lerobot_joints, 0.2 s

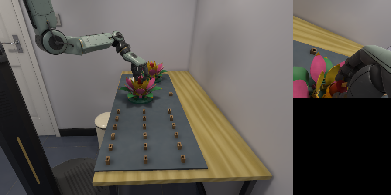R joints -8 -2 94 -40 -82 78, 515 -71 140, 3 -7 -100, 38 -92 8, 22, tips 19 34 149, 31 76 150, 8 75 150, -13 52 67. Torso joints 840. Base. Camera -52 -815 509, 56 68 -47, 77 -64 0
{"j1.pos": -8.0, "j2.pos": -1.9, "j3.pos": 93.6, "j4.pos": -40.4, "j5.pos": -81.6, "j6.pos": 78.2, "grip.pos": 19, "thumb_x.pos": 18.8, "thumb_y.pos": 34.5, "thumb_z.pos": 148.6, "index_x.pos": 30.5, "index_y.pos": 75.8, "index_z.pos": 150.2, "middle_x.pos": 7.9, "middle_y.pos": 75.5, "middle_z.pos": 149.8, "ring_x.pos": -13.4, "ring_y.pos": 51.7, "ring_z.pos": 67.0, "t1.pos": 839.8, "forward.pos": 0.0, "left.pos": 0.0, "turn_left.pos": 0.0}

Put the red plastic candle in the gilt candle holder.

{"j1.pos": -8.0, "j2.pos": -1.9, "j3.pos": 93.7, "j4.pos": -40.4, "j5.pos": -81.7, "j6.pos": 78.2, "grip.pos": 7, "thumb_x.pos": 18.8, "thumb_y.pos": 36.5, "thumb_z.pos": 148.6, "index_x.pos": 30.5, "index_y.pos": 74.8, "index_z.pos": 150.2, "middle_x.pos": 7.9, "middle_y.pos": 74.5, "middle_z.pos": 149.8, "ring_x.pos": -13.4, "ring_y.pos": 51.8, "ring_z.pos": 67.0, "t1.pos": 839.9, "forward.pos": 0.0, "left.pos": 0.0, "turn_left.pos": 0.0}
